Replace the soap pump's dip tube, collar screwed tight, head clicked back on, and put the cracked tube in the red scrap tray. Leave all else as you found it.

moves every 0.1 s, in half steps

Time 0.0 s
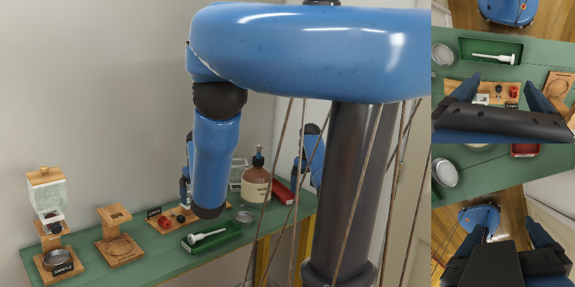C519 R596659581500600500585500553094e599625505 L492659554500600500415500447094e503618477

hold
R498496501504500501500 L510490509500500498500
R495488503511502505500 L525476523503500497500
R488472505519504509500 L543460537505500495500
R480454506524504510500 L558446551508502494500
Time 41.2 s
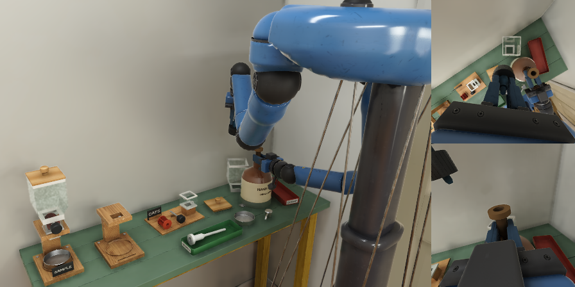C519 R554647634454507588589500546021e643623534 L529608629497597524599506489020e537593547

L401480487508480503500
L403480486506482500500
L412482486506484500500
L425486491504486499500
L445488494504490499500
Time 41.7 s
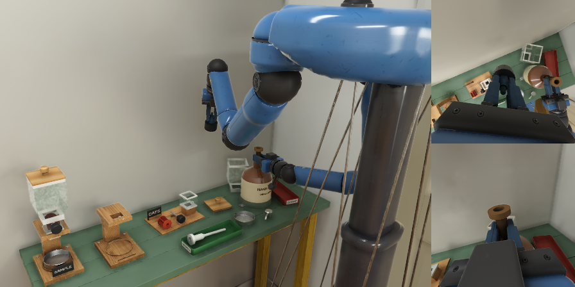C519 R554647634454507588589500546021e643623534 L502603626492595529600506507020e525593545

L466492495506494502500
L486496497
L498498499500498500500
hold
L500500500500500500500
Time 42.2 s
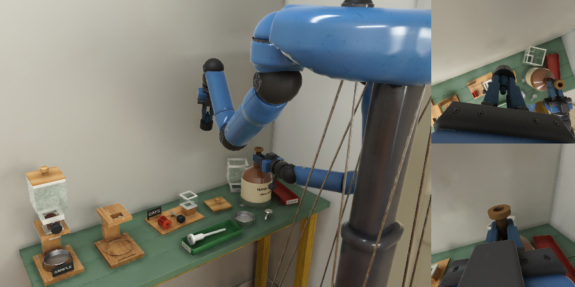C519 R555647634454507588589500546021e643623534 L499602625491595531599507510020e523593545

R500496500
R498476499
R501452498
R501426498
R500404500
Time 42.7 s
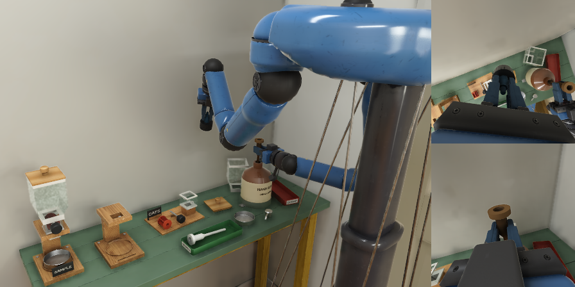C519 R554634634454507588589500546021e644623533 L498602625491595531599507510020e523593545

R500396500
R503400499500502500500
R510420501491506497500
R519446507482510492500 L500498500
R526476515474512489500
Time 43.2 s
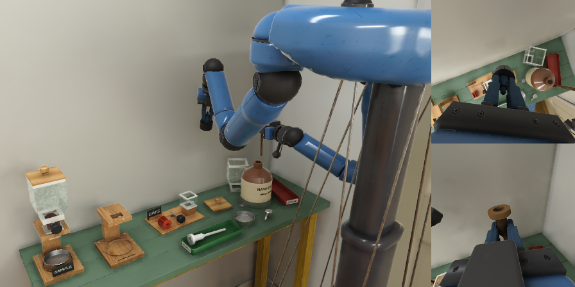C519 R557614634458515590591501542021e643623534 L498602625491595531599507510020e523593545

R529506525470510488500
R529540540469508487500
R530564553467506486500
R533574558467504486500
R533576558467502486500
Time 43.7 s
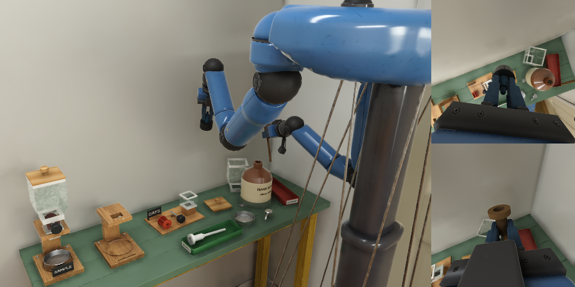C519 R566628648468549581593501536021e633624540 L498602625491595531599507510020e523593545

R532578555467504486500
R530576553467504486500
R529574546467502486500
R527574539466502488500
R525574532467502486500
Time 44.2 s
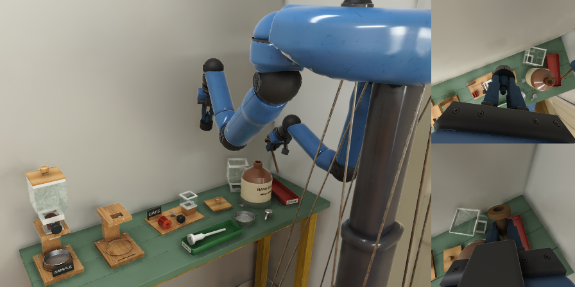C519 R574649661478576561594501533021e624624554 L498602625491595531599507510020e523593545

R522570527467500486500
R521568520467500486500
R519568511467498486500
R516568503467498486500
R513568498466498488500
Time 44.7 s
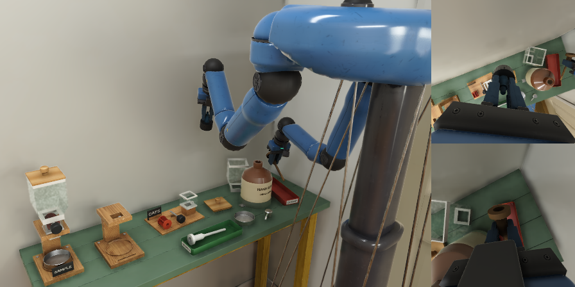C519 R579669665488594533594499535021e618620570 L499602625490595531599507510020e523593545

R511566491466496488500
R508562488469494487500
R508556490472496488500
R508546490475498491500
R505530491483498494500
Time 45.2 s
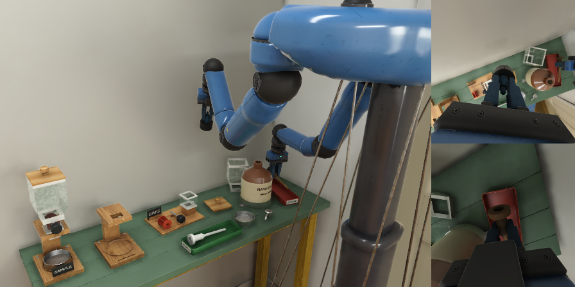C519 R581685662497600506592500538021e613614584 L498602625491595531599507510020e523593545

R502518494491498497500
R501508496494498498500
R501502498
R500500500
hold
hold
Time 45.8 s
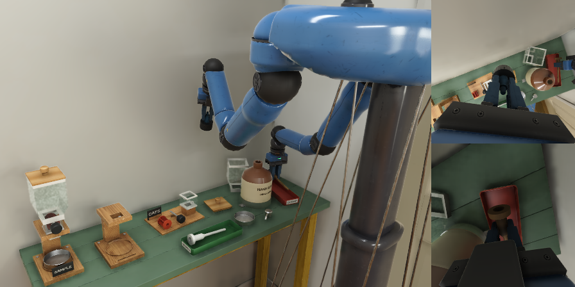C519 R581687662498600503592500539021e612612588 L498602625491595531599507510020e523593545

R503518497500502500500
R504538495
R501540496
R501536498
R500532500
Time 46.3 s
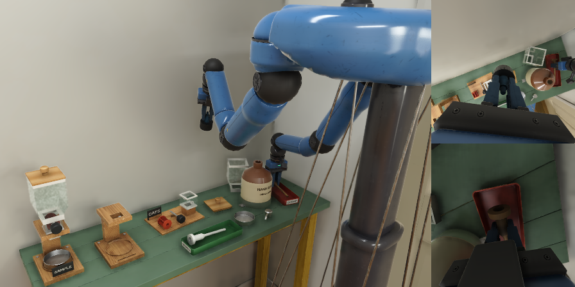C519 R582695661499600502592500539021e611611589 L499602625491595531599507510020e523593545

R500526500502500501510
R500514500502500501509
hold
hold
hold
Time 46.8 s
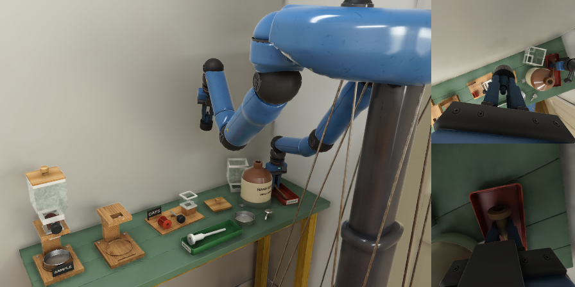C519 R582699661498600503592500539023e610610591 L499602625491595531599507510020e523593545

hold
hold
hold
hold
hold
R501498498
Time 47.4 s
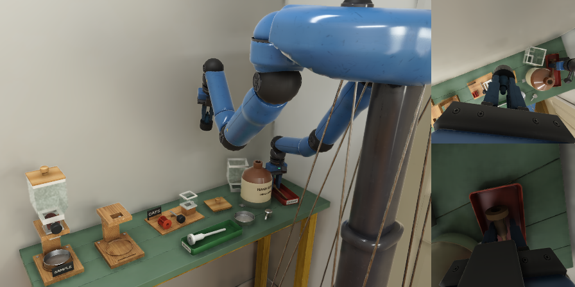C519 R582699661498600503592500539030e610610591 L498602625491595531599507510020e523593545

R501496498
hold
R500496500
R500492500
R500484500500502500497
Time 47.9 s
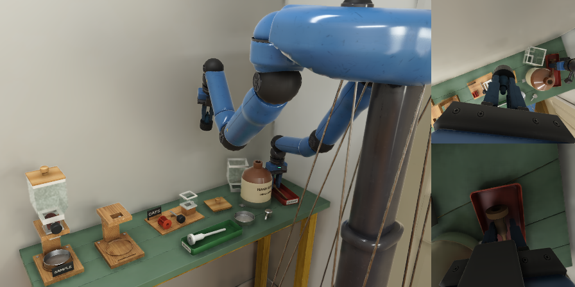C519 R582698661498600503592500539030e611611590 L498602625491595531599507510020e523593545

R496458499
R491432497499504502500
R470420494498512506500
R448416491496520511500
R436414488495524515500
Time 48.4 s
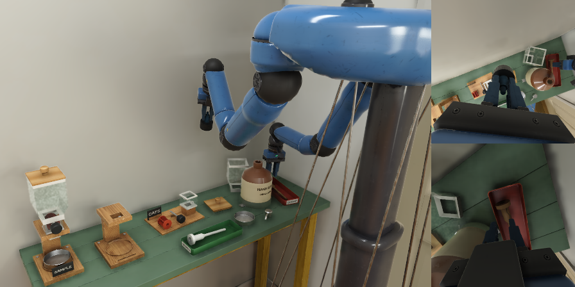C519 R575680660494600503595505529027e611613586 L499602625490595531599507510020e523593545

R432416487495526515500
R431418485495528515500
R432422483495528513500
R434434477496526511500
R436446470496524511500
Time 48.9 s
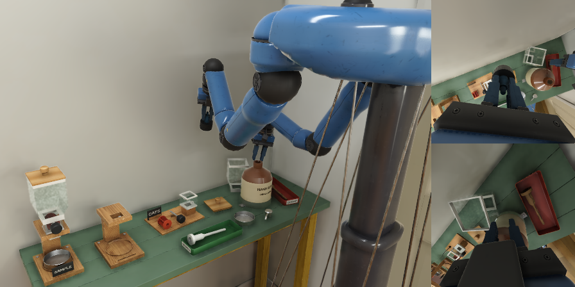C519 R557659656481598502598518504027e606612585 L498602625491595531599507510020e523593545

R437460461495524509500
R436472452495526507500
R437484444494526504500
R439496437492524504500
R442510429493524502500
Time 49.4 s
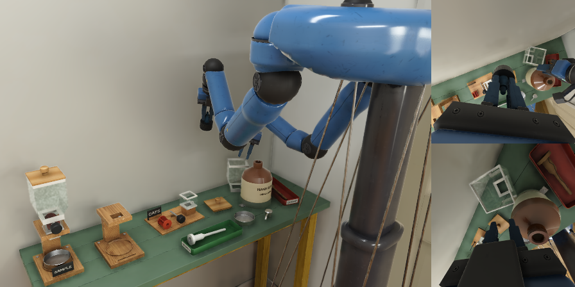C519 R541652644477597503595523481027e601613579 L498602625491595531599507510020e523593545

R442520423494524500500
R442526418492522499500
R442530416492522497500
R447530416492522497500
R447530416492522499500
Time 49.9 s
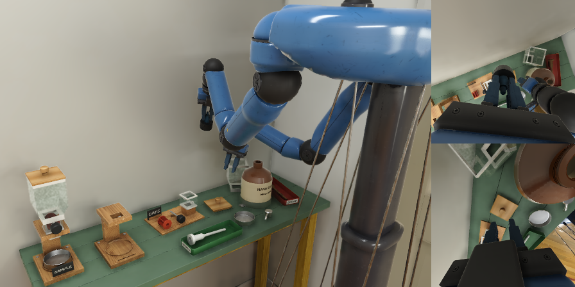C519 R523659619479598501588520457027e597615570 L498602625490595531599507510020e523593545

R450530413492522499500
R452532412492520497500
R454532412491520497500
R457532411490520499500
R459532410492518499500
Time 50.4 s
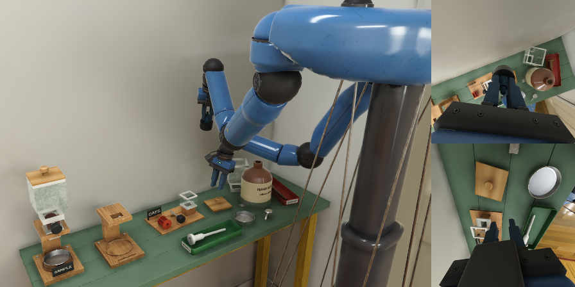C519 R509669595481598498578514439027e593615562 L498602625490595531599507510020e523593545

R462534408491516497500
R464534407490516499500
R465534405490516499500
R468536404490516499500
R471534407490516499500
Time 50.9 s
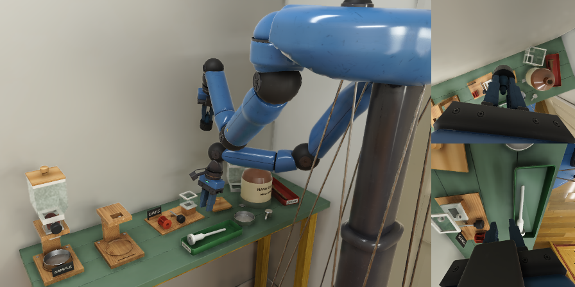C519 R499679568483598492567506426027e587614555 L498602625490595531599507510020e523593545

R474532415492514499500
R478526429492510499500
R486518449494508500500
R490510469
R497506484498502499500
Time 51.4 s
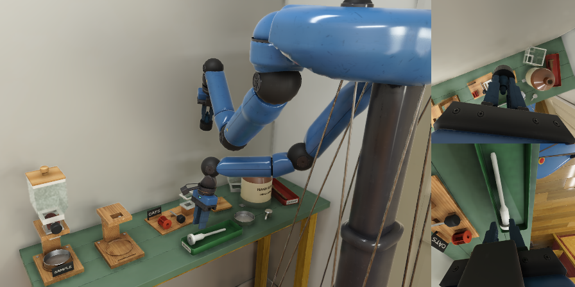C519 R494685551483598488560501420027e582612550 L498602625491595531599507510020e523593545

R499502496
R501500498
hold
hold
R503516497
R506532496
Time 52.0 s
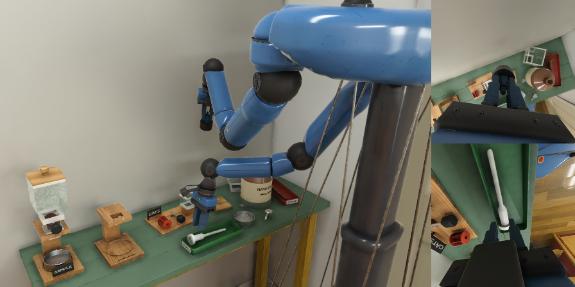C519 R494687550483598487560500420027e582611550 L498602625491595531599507510020e523593545

R506536494
R506534496
R503532499
R500528500
R503526499
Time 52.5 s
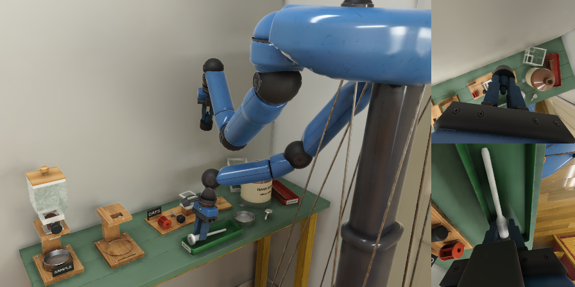C519 R495697549483598487560500420027e579610550 L499602625490595531599507510020e523593545

R503520499
R500510500
hold
R500500500
R500500500500500500473
hold
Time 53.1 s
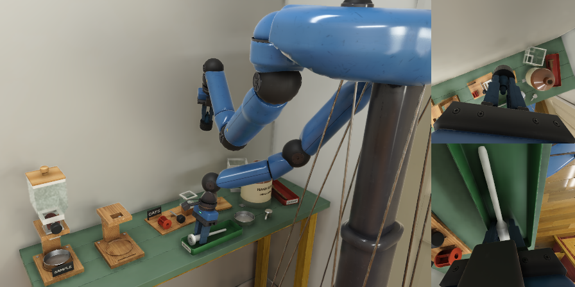C519 R495700549483598487560500420027e578609550 L498602625491595531599507510020e523593545

hold
hold
hold
hold
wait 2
R500476500
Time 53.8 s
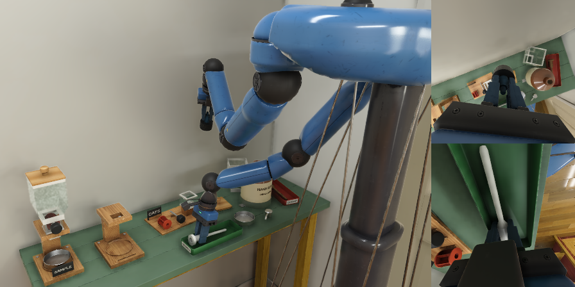C519 R495700549483598487560500420020e578609550 L498602625491595531599507510020e523593545

R501452503499500502500
R509436511497504508500
R517428523495508513500
R525434536495510521500
R532446549494514530500
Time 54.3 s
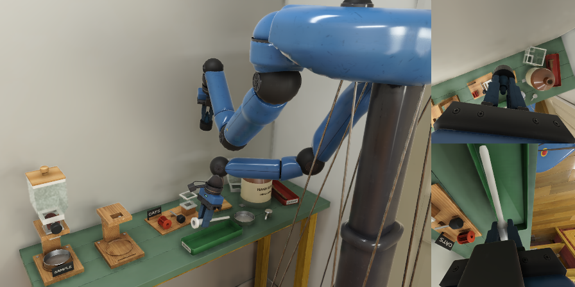C519 R497684553474596486556503418020e593617550 L498602625491595531599507510020e523593545

R534452554493516532500
R535450557491516533500
R537446559491516533500
R537444559493516533500
R538440562493516533500
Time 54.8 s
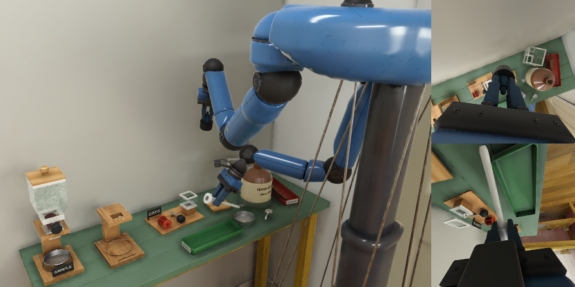C519 R508670569445582485541511410020e617624550 L499602625491595531599507510020e523593545

R539436564493516533500
R540432567495516534500
R542428569495516534500
R543426570493516533500
R543426570493516533500
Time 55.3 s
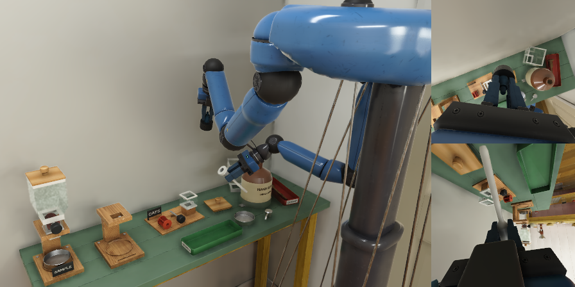C519 R520649589418557491521515403020e630625544 L499602625491595531599507510020e523593545

R543426570493514533500
R546426569493514533500
R546424569495516534500
R545424571495516534500
R545426571493514533500
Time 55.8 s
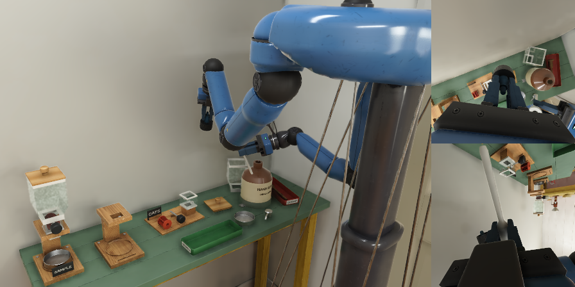C519 R533628608404528501503513401020e632625541 L499602625491595531599507510020e523593545

R548430570493514533500
R550442568493516533500
R553456567493516533500
R551474560492514529500
R546488550493512525500
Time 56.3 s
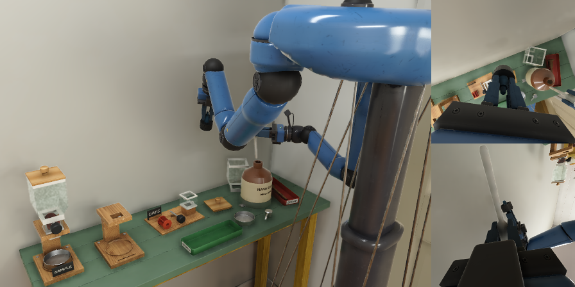C519 R547614627401498513486504401020e630625543 L498602625491595531599507510020e523593545

R534496535496510518500
R522500522496508511500
R511502510
hold
hold
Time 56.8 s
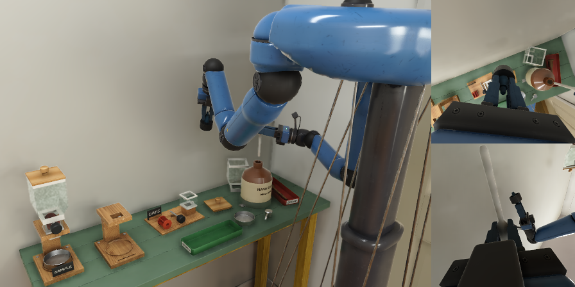C519 R553614632403488519481499402020e629625543 L498602625491595531599507510020e523593545

hold
hold
R498524499
R498548499500498500500
R499566497
R500574500 L504500499
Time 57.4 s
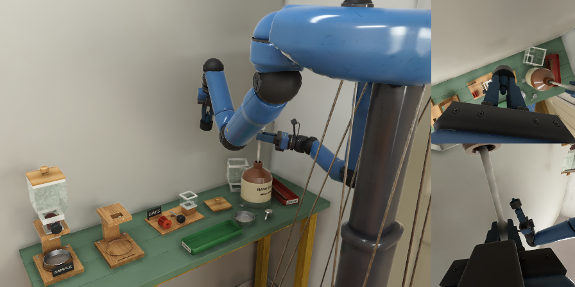C519 R553624632402488518482499402020e629625544 L499602625491595531599507510020e523593545

R500578500 L523506502496504501500
R500574500 L547512506492510499500
R501562498 L575518511492514499500
R503548499 L593524513492516499500
R502536501 L602526512489518501500
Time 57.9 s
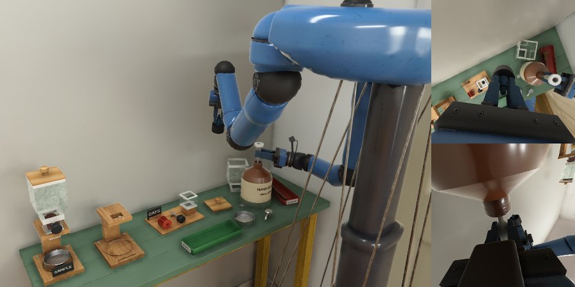C519 R553642632402488518482499402020e628625547 L514607627494596526600507500020e530593546

R500528500 L604526513489520501500
R500516500 L602526512488520498500
L600526511484518497500
L598524511480518497500
L592522509477518498500
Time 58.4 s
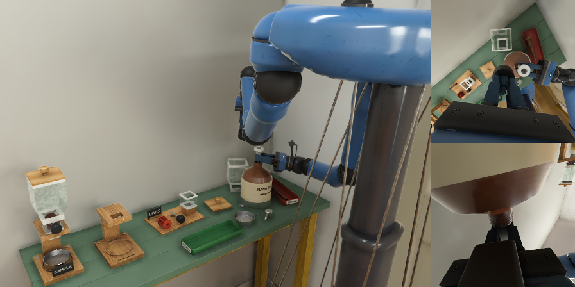C519 R553646632402489518482499402020e628625549 L542614631498599512598504480020e543589551

L578518506480514497500
R501498498 L559516506484510499500
L535514504490506499500
L515514501
L503518499
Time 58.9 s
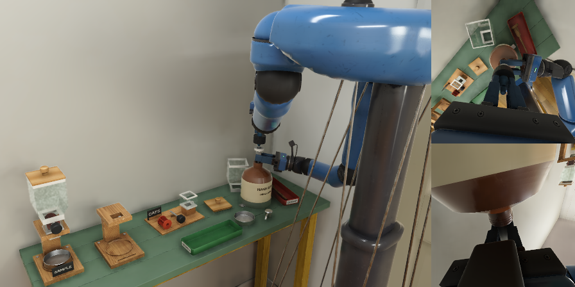C519 R553646632402489518482499402020e628625548 L556619632500600499596500472020e550582556

L499520497
L498522499500502500500
L500524500
L502526501
R500494500 L500534500
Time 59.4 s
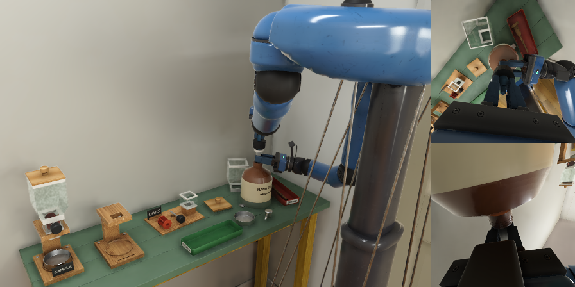C519 R553647632402490519481499402020e628625548 L556624632500600498596500471020e550583555

L500538500
L499542497
L499536497
hold
hold
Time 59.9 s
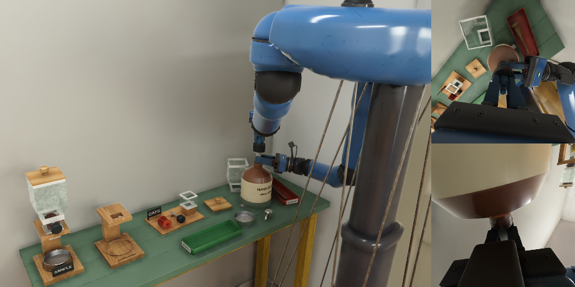C519 R553648632402491519481498402020e628625548 L556628632500600498596500471020e550584555

hold
L497524497
L498528495504500499500
L498528495
hold
L497520497
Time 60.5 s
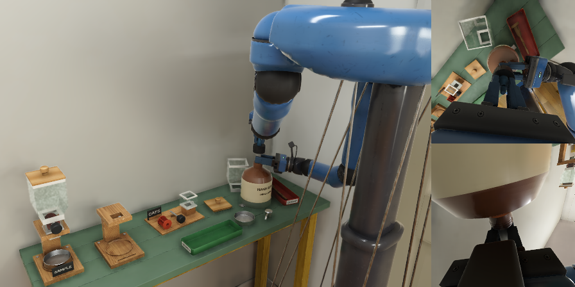C519 R553648632402491519481498402020e628625548 L556630632501600500596499471020e550585554

hold
L497518497
R497486501502500505500 L497512497
R497490501502500505524 L497506497
hold
R500494500
hold
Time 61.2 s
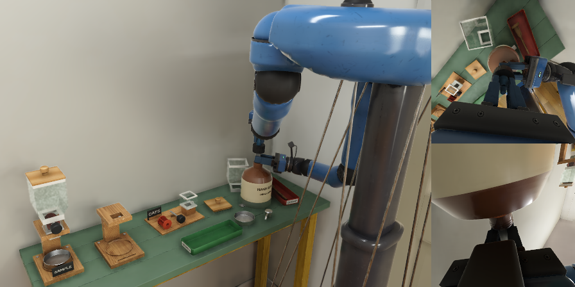C519 R553648632402490519481499402020e628625549 L556629632500600501596500471020e550586553

hold
hold
hold
R501502498
R503502497500500500540
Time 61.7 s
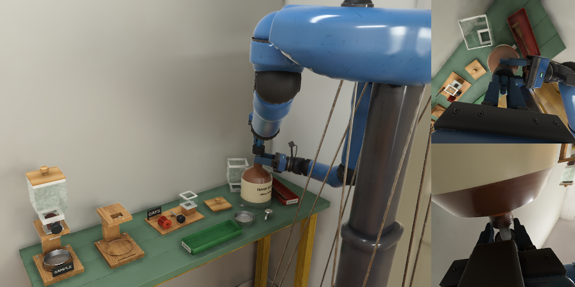C519 R553647632402488519481499402044e628625549 L556631632500600500596500471020e549586553

R517500495500500500540
R534498493500500500535
R555496489
R568496488502500501500
R564496486
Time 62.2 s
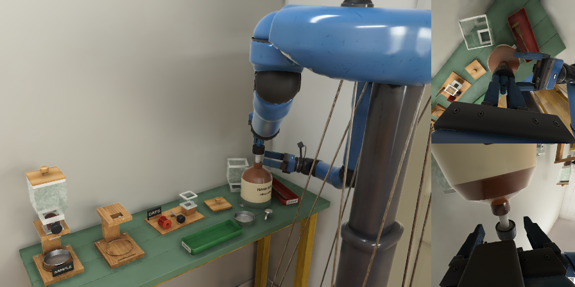C519 R562646630402488519481499402087e629625545 L556630632500600500596500471020e549586553

R553496489 L500500500
R539498492 L500514500
R525498496 L500528500
R511498498 L500536500
L501538498
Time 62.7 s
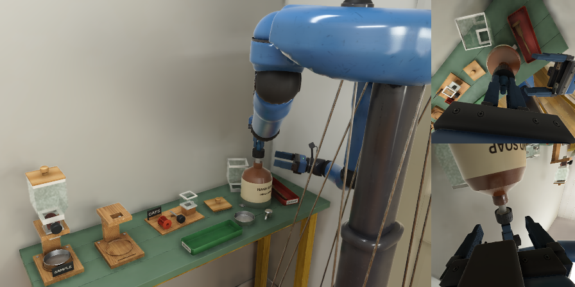C519 R574646628402488519481500402094e629625542 L556635632500600500596500471020e549587552

L501532498
L500524500
L500520500
L498520499
L498522499
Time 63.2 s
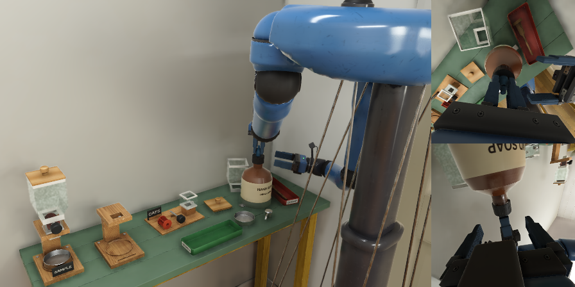C519 R574646628402488519481500402094e629625542 L556642632500600500596500471020e549587552

L498532499
L498540499
R498504506500500500500 L498542499
R498502506
hold
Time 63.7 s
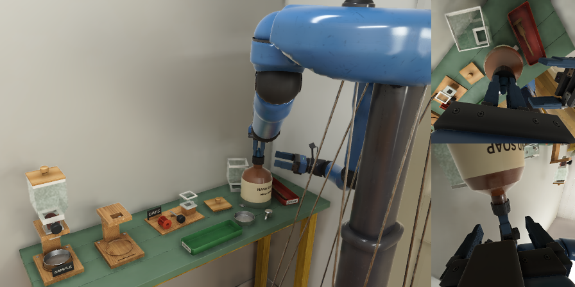C519 R574646627402488519481500402094e629625542 L556644631500600501596500471020e549588552

L498526499
hold
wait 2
R499504508
R499504510
R499504510
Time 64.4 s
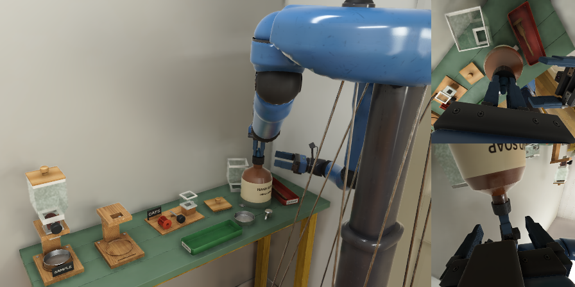C519 R574646628402488519481500402094e629625543 L556644631500600501596500471020e549588552

hold
hold
L498518499497500501540
L498512499
L498506499
L499496502500500500536
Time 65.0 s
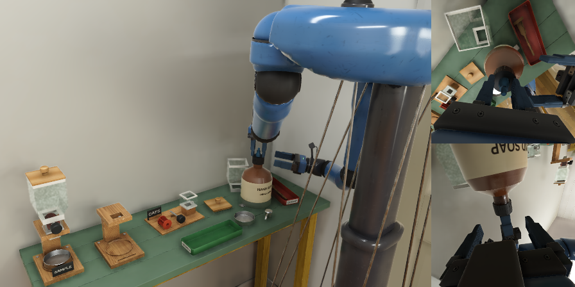C519 R574646629402488519481500402094e629625543 L556645631500600500596500471037e549588552

hold
hold
hold
L501500498
L500516500
